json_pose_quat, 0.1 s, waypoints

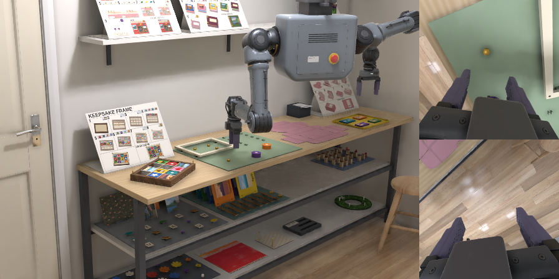R 389 -533 304, 0 0 -100, 0 -100 0, 94. L 323 239 93, 0 0 -100, 100 -5 0, 66. Base. Camera -2229 1108 908, 92 -27 -28, -28 -96 1
{"right": {"position": [0.389, -0.533, 0.304], "rotation": [0.000, 1.000, 0.000, 0.000], "gripper": 0.094}, "left": {"position": [0.323, 0.239, 0.093], "rotation": [0.003, -0.723, -0.690, 0.000], "gripper": 0.066}, "base": [0.000, 0.000, 0.000]}

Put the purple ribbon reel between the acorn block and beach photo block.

{"right": {"position": [0.389, -0.532, 0.304]}, "left": {"position": [0.331, 0.204, 0.092], "rotation": [0.000, -0.751, -0.660, 0.003]}, "base": [0.000, -0.001, 0.000]}
